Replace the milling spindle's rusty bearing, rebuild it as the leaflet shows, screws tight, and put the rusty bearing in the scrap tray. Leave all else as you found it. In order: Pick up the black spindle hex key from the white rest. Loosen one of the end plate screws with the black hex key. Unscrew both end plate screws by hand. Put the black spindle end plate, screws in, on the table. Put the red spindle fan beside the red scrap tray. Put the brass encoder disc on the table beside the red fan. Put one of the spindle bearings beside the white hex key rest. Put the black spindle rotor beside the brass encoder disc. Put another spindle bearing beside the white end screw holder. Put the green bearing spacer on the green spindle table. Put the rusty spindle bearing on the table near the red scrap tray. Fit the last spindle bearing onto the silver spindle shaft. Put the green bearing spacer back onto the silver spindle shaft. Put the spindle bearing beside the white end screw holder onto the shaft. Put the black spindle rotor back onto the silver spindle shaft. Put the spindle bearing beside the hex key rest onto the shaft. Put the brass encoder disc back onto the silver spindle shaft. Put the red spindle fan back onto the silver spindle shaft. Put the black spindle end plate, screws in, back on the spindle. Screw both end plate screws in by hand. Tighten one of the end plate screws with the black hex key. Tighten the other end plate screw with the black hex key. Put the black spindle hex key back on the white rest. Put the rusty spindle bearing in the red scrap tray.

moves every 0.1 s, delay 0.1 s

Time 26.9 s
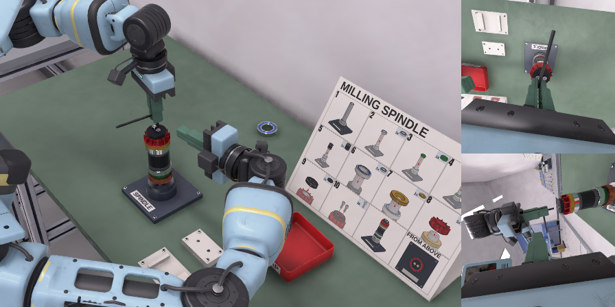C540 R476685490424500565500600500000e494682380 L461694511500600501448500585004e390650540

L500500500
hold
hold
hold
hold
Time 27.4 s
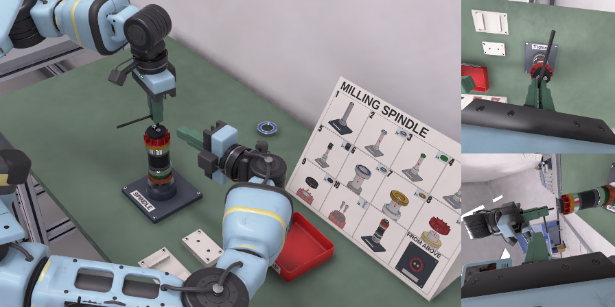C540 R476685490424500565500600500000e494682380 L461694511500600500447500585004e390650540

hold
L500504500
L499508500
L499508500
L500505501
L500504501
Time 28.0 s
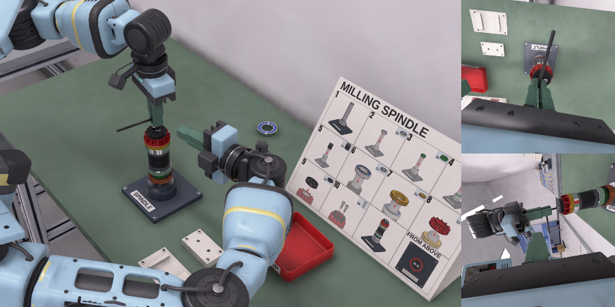C540 R476685490424500565500600500000e494682380 L461697511500600500448500585004e390652540

L500504500500498500500
L500504500500492500500
L500504500499486500500
L500503500499484501500
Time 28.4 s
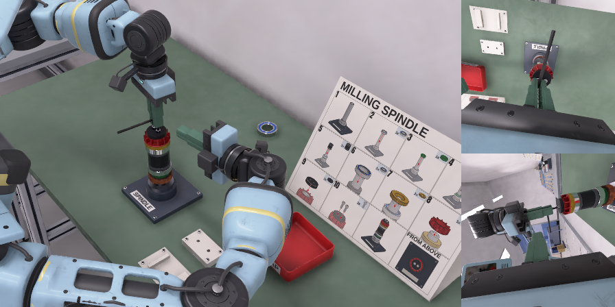C540 R475685490424500565500600500000e494682380 L461698511500600501443500582004e390652540

L500502500500481501500e500497499
L500502500500468500500
L500502500500453500500
L500502500499446500500e500496500
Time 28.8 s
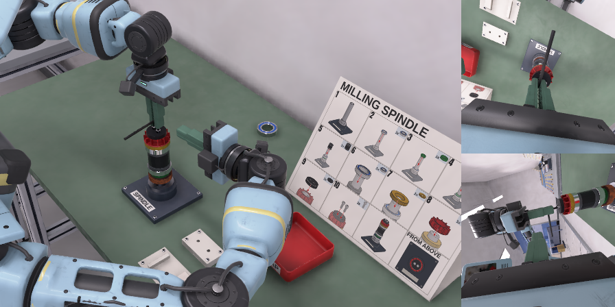C540 R476685490424500565500600500000e494682380 L461698511500600500419500559004e390652540

L500502500499449500500
L500502500500473501500
L499502500500498501500
L499502500500506500500
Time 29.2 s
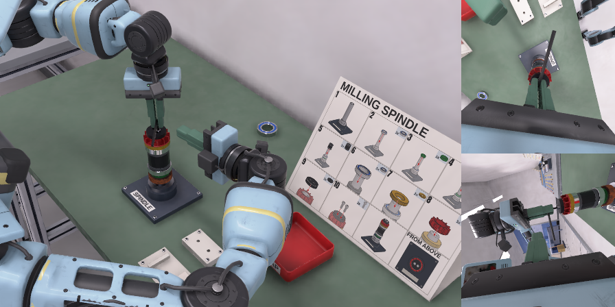C540 R476685490424500565500600500000e494681380 L461698511500600500400500499004e390650540

hold
hold
R500500500517500486536 L500501500500478501500e499496499
R500500500533500472500 L500500500499457501500
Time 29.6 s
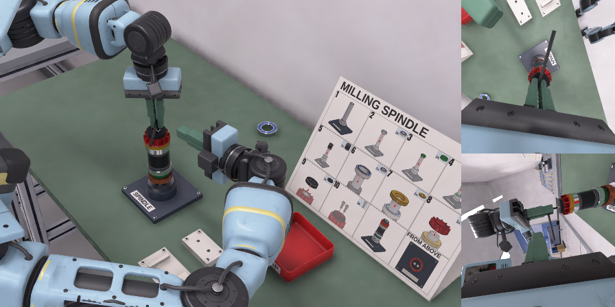C540 R476685490424500565500600500000e494681380 L461698511501600500400501504004e390651540

R500500500539500466500e498513501 L500500500499449501500
R500499500539500466500 L500500500500448501500e500495498
R499500500539500466500 L499500500500447500500
R499499500540499466500 L499500500500447500500e498492499
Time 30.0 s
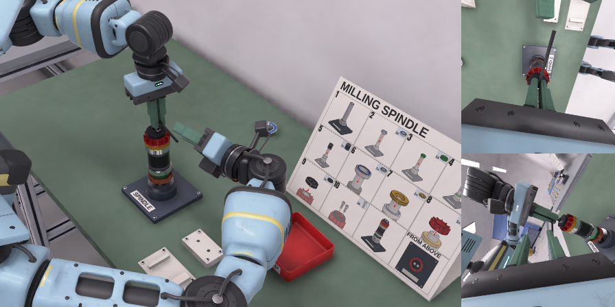C540 R476685490424500565543576549036e493687381 L461698511500600500421500439004e390649540

R499500500540499466500 L499500500499448500500
R500501501537501468500 L499500500499448501500
R498509502522508480500 L499500500499448501500e500495498
R496518502507515493500 L499501500499448500500
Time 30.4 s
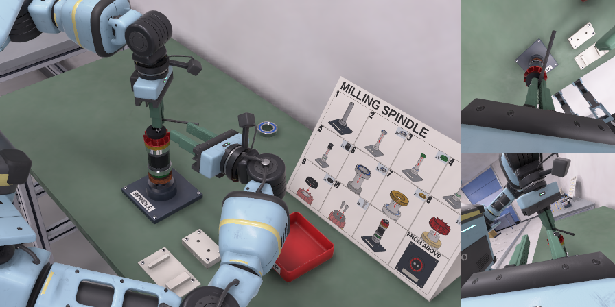C540 R476686490424500565565509575036e491694382 L462698512500600500488501401004e390646539

R496522501501518499500 L499501500499448500500e497491499
R496521502500517501500 L499501500499448501500
R498514501500511501500 L498501499499448501500
L498501499500448500500
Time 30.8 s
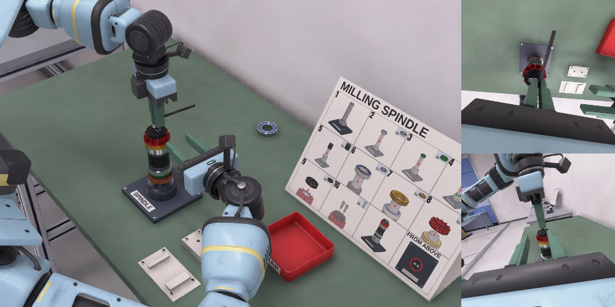C540 R474694491442500582582500558036e488699371 L461698512500600500562500421004e389643538

L498501499500448500500e500492497
L499501499499453501500
L499500499499477501500
L499499499500501500500
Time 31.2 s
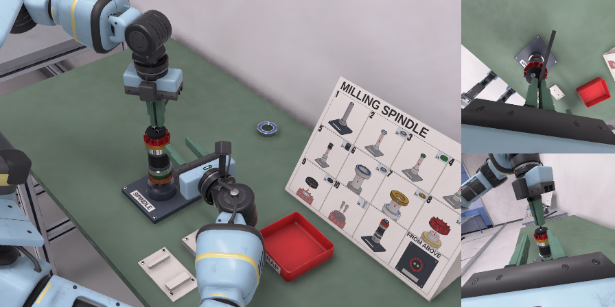C540 R474695491445500584584500555036e487700370 L461698512500600500599500485004e389640538

L499493499500507500500
L497487500
L488482508e488488506
L477483519
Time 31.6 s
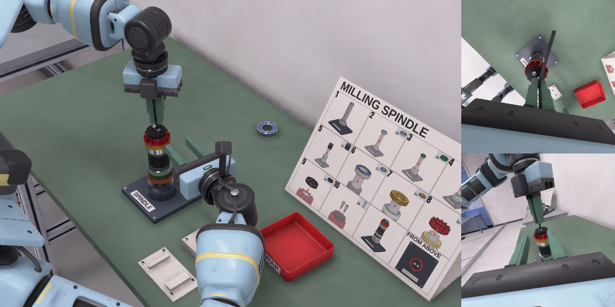C540 R474695491445500583583500555036e487700370 L461695512500600500599500484004e388639538

L467487528
R498500503 L461493532
R490501515e503498513 L460495533e458497526
R481501529 L460496532e457498523
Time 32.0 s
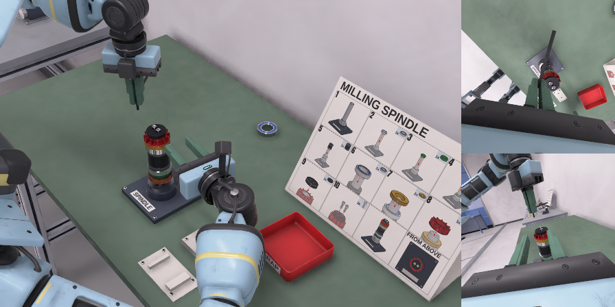C540 R474695491445500583583500555036e487700370 L447690523501600500599499484004e374636547

R477501535 L460496532e458500520
R477502536 L460496533e457503518
R477501535 L460495533e457505516
R478502533 L462496530e459504512
